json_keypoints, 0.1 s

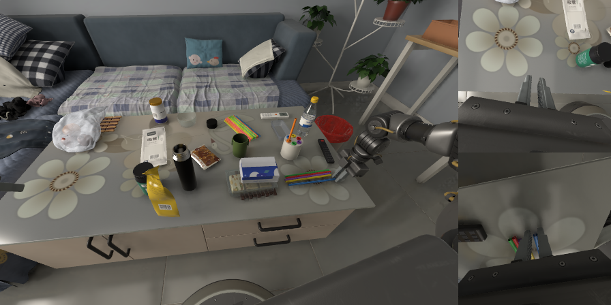R 438 -608 465, 3 20 -98, -99 13 0, 13. L 560 447 685, 47 -18 -87, -35 -94 0, 14. Base. Camera 127 -24 1098, 67 -21 -71, -30 -95 0
{"right": {"points": [434.3, -631.9, 582.3, 454.1, -609.9, 464.8, 421.5, -605.5, 464.7]}, "left": {"points": [503.5, 468.4, 789.3, 553.9, 431.4, 685.5, 565.7, 462.9, 685.4]}, "base": [0.0, 0.0, 0.000]}

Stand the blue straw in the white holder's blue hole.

{"right": {"points": [436.1, -623.1, 582.1, 455.9, -601.0, 464.6, 423.2, -596.6, 464.6]}, "left": {"points": [503.7, 468.5, 789.1, 554.0, 431.4, 685.3, 565.8, 462.9, 685.2]}, "base": [-0.1, 0.0, 0.000]}
